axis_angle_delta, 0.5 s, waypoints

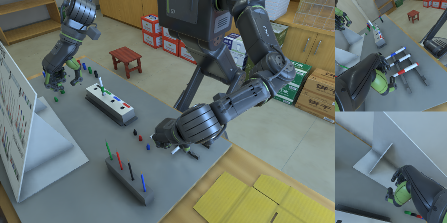R 615 10 984, 0 -1 -100, 100 -10 0, 9, tips 18 30 106, 18 65 107, 6 43 74, -10 40 66, -22 39 60. L 485 327 866, -16 0 -99, -1 100 0, 10, tips 17 -29 107, 18 -65 108, 6 -43 74, -10 -40 66, -21 -39 60. Base. Camera 790 610 1361, -52 -54 -66, -70 72 -3

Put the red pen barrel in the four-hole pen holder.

right position: 0.0 0.0 0.0; rotation: -0.45 0.10 0.89 0.2; gripper: 0.9; thumb: 0.0 0.0 0.0; index: 0.0 0.0 0.0; middle: 0.0 0.0 0.0; ring: 0.0 0.0 -0.1; little: 0.1 0.0 0.0
left position: -0.2 -0.1 -2.3; rotation: 0.56 0.83 -0.01 0.5; gripper: 1.0; thumb: 0.0 0.0 0.0; index: -0.1 0.0 0.0; middle: -0.1 0.0 0.0
base: 0.0 0.0 0.0
